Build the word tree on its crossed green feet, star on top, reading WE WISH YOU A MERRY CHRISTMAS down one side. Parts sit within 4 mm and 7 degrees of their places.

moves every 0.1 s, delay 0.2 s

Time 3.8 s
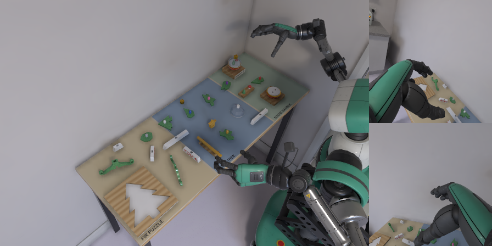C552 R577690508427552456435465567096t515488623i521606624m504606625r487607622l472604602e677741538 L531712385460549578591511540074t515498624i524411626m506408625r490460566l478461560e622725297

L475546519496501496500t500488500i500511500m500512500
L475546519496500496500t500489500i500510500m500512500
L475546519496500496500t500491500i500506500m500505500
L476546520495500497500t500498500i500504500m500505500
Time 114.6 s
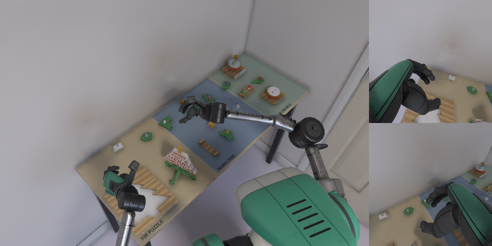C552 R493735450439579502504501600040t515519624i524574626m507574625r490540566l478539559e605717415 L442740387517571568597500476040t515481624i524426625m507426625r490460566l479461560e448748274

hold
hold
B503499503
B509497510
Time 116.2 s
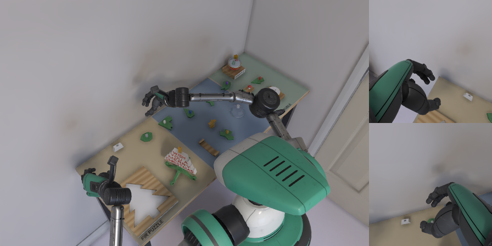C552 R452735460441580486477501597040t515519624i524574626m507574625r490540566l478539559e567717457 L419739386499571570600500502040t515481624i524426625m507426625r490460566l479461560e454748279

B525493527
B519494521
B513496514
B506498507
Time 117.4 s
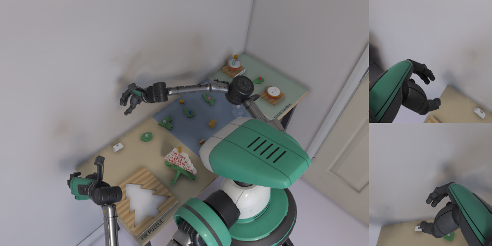C552 R434736461443580479466501594040t515519624i524574626m507574625r490540566l478539559e552717469 L409740384491571570599500513040t515481624i524426625m507426625r490460566l479461560e456748281

R519510483
R520526481
R515541484e509514509
R504552491e504518507
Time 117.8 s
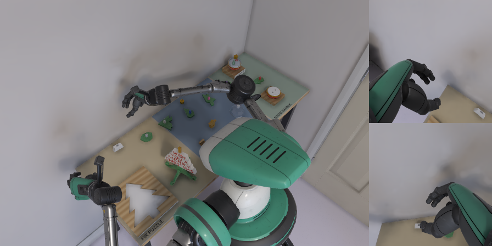C552 R439738456443579479467500594040t515519624i524574626m507574625r490540566l478539559e555719472 L409739383491571570599500513040t515481624i524426625m507426625r490460566l479461560e456748281

R495555499500500500500e497522504
R488555505e492524501
R485554509e490524499
R482551511e487524496
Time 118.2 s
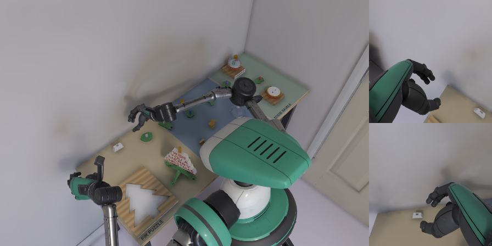C552 R440760454443579479467500594040t515519624i524574626m507574625r490540566l478539559e555727473 L409740383491571570599500513040t515481624i524426625m507426625r490460566l479461560e456748281

R480551513e485525494
R476548515500500501500e482525491
R475545517e481524489
R477534516
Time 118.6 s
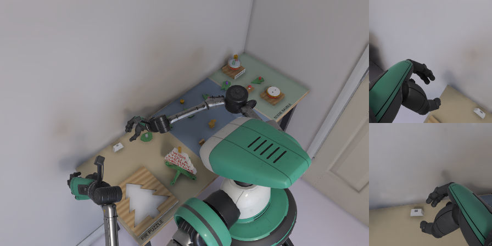C552 R432782458443579479466501594040t515519624i524574626m507574625r490540566l478539559e548738471 L410739383491571570599500513040t515481624i524426625m507426625r490460566l479461560e456748281

R482522513
R490510508
hold
R500499501
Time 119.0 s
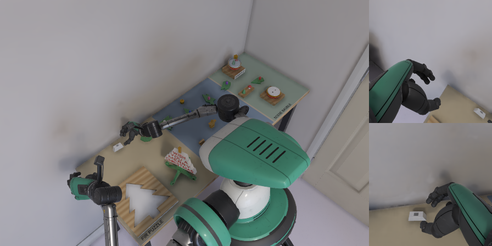C552 R424795464443579479466501594040t515519624i524574626m507574625r490540566l478539559e543744467 L409740383491571570599500513040t515481624i524426625m507426625r490460566l479461560e456749281

hold
R500500500t500503500i500497500m500498500
R497504500t500505500i500495500m500496500
R495508500i500495500m500496500
R493512499t499504500i500496500m500496500
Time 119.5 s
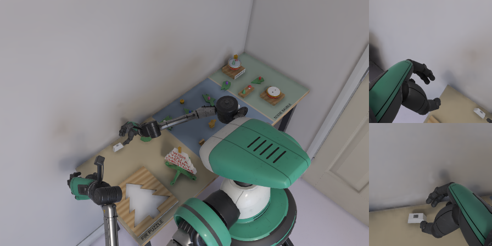C552 R423796465442579479466500594037t516521624i524573626m507573625r490540566l478539559e542745466 L410739383491571570599500513040t515481624i524426625m507426625r490460566l479461560e456748281

R492515498t500502500i500498500m500499500
R492516496t500509498i500495499m500496499r500500499l501500499
R493515496t500502500i500498500m500499500r500500501l501500500
R494510496t500507498i499496499m500496499r500500499l500500499
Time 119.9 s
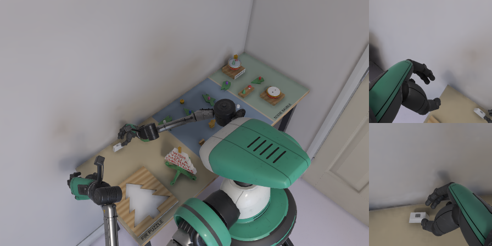C552 R420801464442579479466500594028t515525624i524568625m506569625r490540566l478539559e539748463 L409739383491571570599500513040t515481624i524426625m507426625r490460566l479461560e456749281

R497506498t500497501i500502500m500500501r500500501l500500501
hold
R500500500
hold
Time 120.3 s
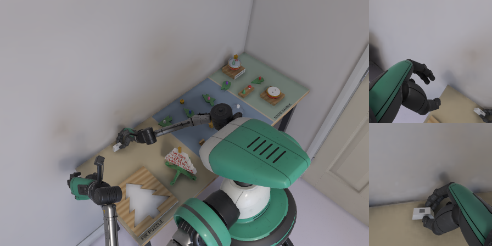C552 R418805463442579479466500594022t515529624i523566625m507567625r490540566l479539559e537750461 L409739383491571570599500513040t515481624i524426625m507426625r490460566l479461560e456749281

hold
R500499500500498500500t500505500i500496500m500495500e501496501
R501499499500497500500
R501499498500495501500t500505500i500496500m500495500
R502500498500493500500t500504500i500496500m500495500
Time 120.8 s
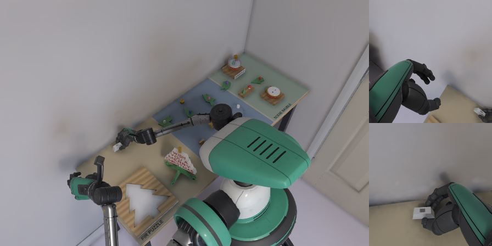C552 R418805463443579478465500594021t515529624i524565625m507565625r490540566l479539560e537749461 L409739383491571570599500513040t515481624i524426625m507426625r490460566l479461560e456748281

R501500498500493500500t500504500i500496500m500494500
R501499497500493500500t499500500i500496501m500499500
R501500497500494500500i500496500m500501499
R501499499500496500500t500503499i500499500m500497499
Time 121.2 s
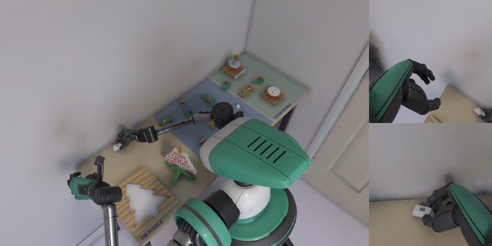C552 R418805461444579473457500590013t516532625i524561625m507560626r490540566l479539560e539749463 L410739383491571570599500513040t515481624i524426625m507426625r490460566l479461560e456748281

R501494500t501512497i499497498m499493498r500500499l500500499
R501488499500498500500t502520494i499493497m499490496r500500497l500500497
R505482498500492500500t502524491i498490496m499489495
R510478496500485500500r500500497l501500497e514484513
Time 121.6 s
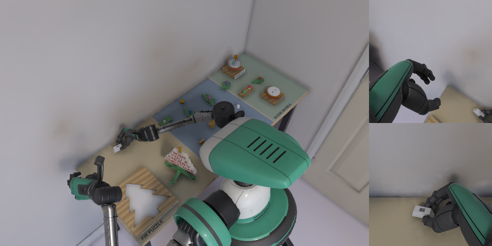C552 R419804461446579470452500588012t515532625i524559625m506559626r490540566l479539559e540748464 L409740383491571570599500513040t515481624i524426625m507426625r490460566l479461560e456748281

R516476495500481500500t502522492r500500497e519482516
R519477492499480500500m499489495r500500497l501501498e521484516
R520478491499479500500r500500497l500500498e521487514
R521478491500479500500
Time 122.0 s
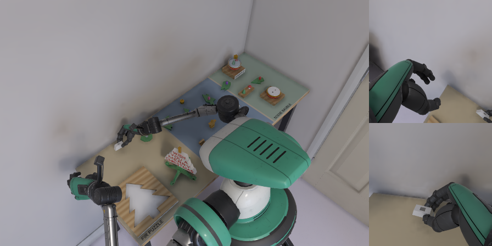C552 R424795459454579460434500576010t515534624i523559625m506559626r490540562l479539556e547742470 L410739383491571570599500513040t515481624i524426625m507426625r490460566l479461560e456748281

R522477490500480500500r500501497l500500498
R523479489499480500500
R523478489499479500500
R523479489499479500500r499501498l500501498
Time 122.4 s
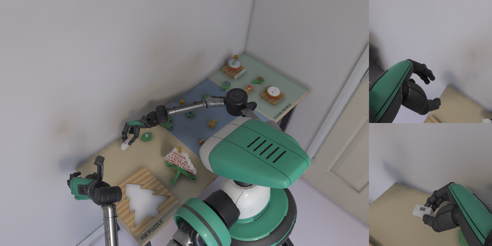C552 R433786454467579448416500554010t515534624i523559625m505559625r490541558l479540553e556740475 L409739383491571570599500513040t515481624i524426625m507426625r490460566l479461560e456748281

R523479488500480500500
R523479488500480500500
R523479489500480499500t501521492r500502499l500501499
R523480488499479499500
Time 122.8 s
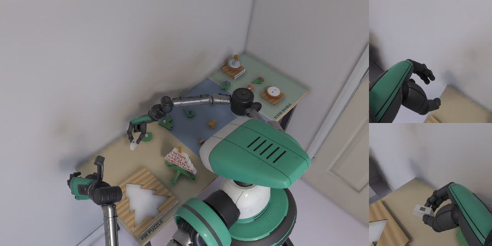C552 R443777449483579441404499527010t515534624i523559625m505559625r490541556l478541551e561742477 L409740383491571570599500513040t515481624i524426625m507426625r490460566l479461560e456748281

R523480488499480499500
R523480488499480500500e500496500
R524480488499480500500
R523480488500480499500
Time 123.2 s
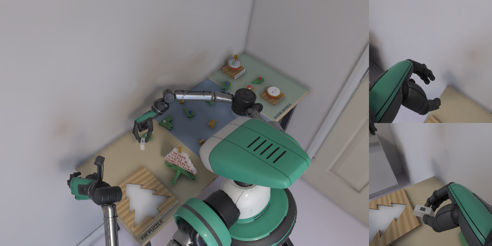C552 R453768444500578438400500499010t515534624i523559625m505559625r490543556l478542551e561742477 L409740383491571570599500513040t515481624i524426625m507426625r490460566l479461560e456748281

R523481487500480499500
R522482487500480499500
R522483487500480499500
R523482487499480499500
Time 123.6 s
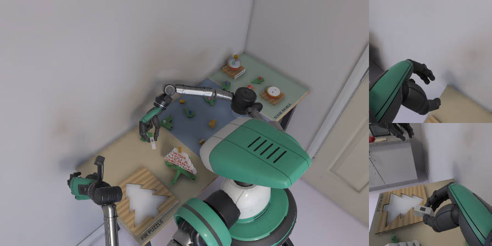C552 R464760439518578440404499470010t515534624i523559625m505559625r490543556l478542551e560741477 L410739383491571570599500513040t515481624i524426625m507426625r490460566l479461560e456748281

R522483488499480500500
R521484488500480500500
R521486488500480499500e489493495
R520487488500480499500e490492495
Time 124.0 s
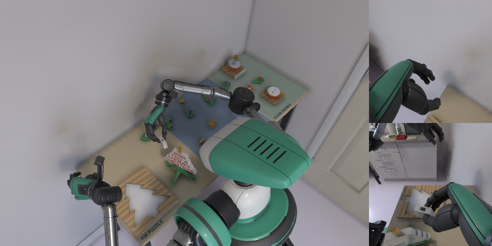C552 R475752434536578449419499441010t515534624i523559625m505559625r490543556l478542551e556739475 L410739383491571570599500513040t515481624i524426625m507426625r490460566l479461560e456748281

R519489489500480500500e490494495
R516492490500481500500e488496494
R511496493500484500500
R507501495500488499500t501521492i499489496m500488494
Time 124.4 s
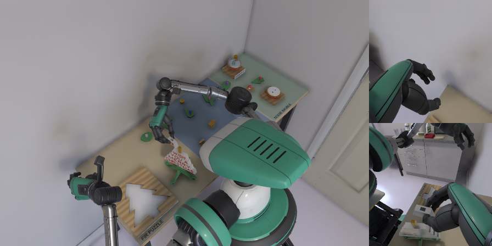C552 R483748430548578460436499423010t515534624i523559625m505559625r490543556l478542551e552737473 L410740383491571570599500513040t515481624i524426625m507426625r490460566l479461560e456749281

hold
R501501499500498500500
hold
hold
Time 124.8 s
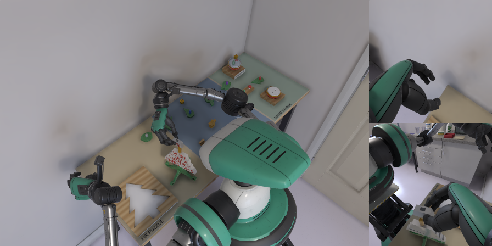C552 R485748429553578467448500415010t515533624i524559625m506559625r490543556l478542551e550737472 L409739383491571570599500513040t515481624i524426625m507426625r490460566l479461560e456749281

R503502501499502500500
R506505501498503501500
R507506501498503502500
R506505501498502502500
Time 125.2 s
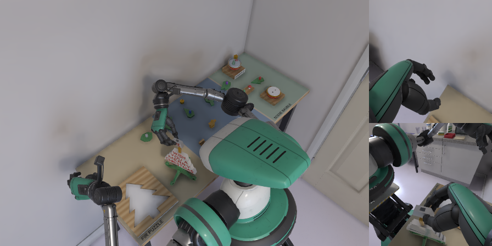C552 R487749429552578465446498416010t515533624i524559625m506559625r490543556l478542551e552738473 L409740383491571570599500513040t515481624i524426625m507426625r490460566l479461560e456749281

R503506500
R501508500
R500509500
R500509500
